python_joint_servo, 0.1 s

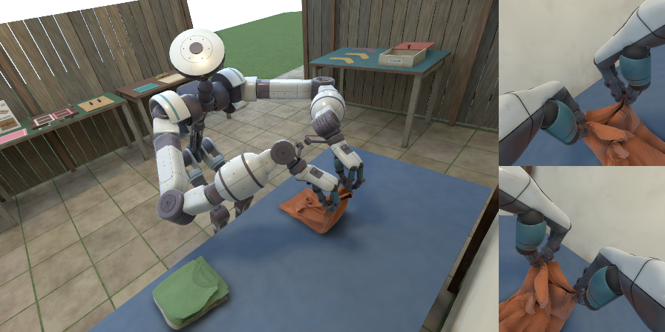R joints 94 31 -53 99 38 -78 45, 871 -62 159, 15 8 -99, 98 14 16, 0, tips 22 44 154, 33 63 155, 5 64 155. L joints 116 39 -83 98 50 -62 57, 876 61 159, 15 -9 -99, -97 19 -16, 0, tips 20 -45 153, 28 -63 155, 6 -62 154. Torso joints 371. Base. Camera 1247 -669 828, -66 51 -56, 68 72 -15
right.servo_j([1.635, 0.548, -0.918, 1.733, 0.662, -1.364, 0.777])
right.gripper.move(0.000)
right.move_thumb(0.022, 0.044, 0.154)
right.move_index(0.033, 0.063, 0.155)
right.move_middle(0.005, 0.064, 0.155)
left.servo_j([2.016, 0.676, -1.454, 1.713, 0.881, -1.074, 0.996])
left.gripper.move(0.000)
left.move_thumb(0.020, -0.045, 0.153)
left.move_index(0.028, -0.063, 0.155)
left.move_middle(0.006, -0.062, 0.154)
torso.move(0.371)
base.move(0.000, 0.000, 0.000)

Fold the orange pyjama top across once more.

right.servo_j([1.626, 0.572, -0.923, 1.805, 0.650, -1.393, 0.825])
right.move_thumb(0.025, 0.077, 0.141)
right.move_index(0.028, 0.042, 0.146)
right.move_middle(0.006, 0.055, 0.150)
left.servo_j([2.021, 0.709, -1.460, 1.788, 0.854, -1.083, 1.034])
left.move_thumb(0.025, -0.075, 0.142)
left.move_index(0.029, -0.041, 0.146)
left.move_middle(0.007, -0.055, 0.150)
